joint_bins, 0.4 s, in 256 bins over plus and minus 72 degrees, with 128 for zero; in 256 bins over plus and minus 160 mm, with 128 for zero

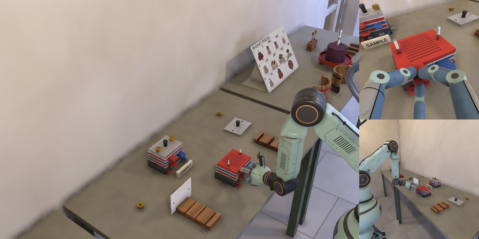R joints -18 40 136 39 -67 126, 505 21 89, 85 -33 -42, -52 -67 -53, 16, tips 0 -13 145, 9 2 141, -21 13 148. Torso joints 308. Base. Camera -99 1203 1269, 52 -64 -57, -78 -62 -2

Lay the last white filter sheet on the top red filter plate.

123 127 133 132 124 131 35 128 124 129 132 132 131 130 126 127 128 128 128 128
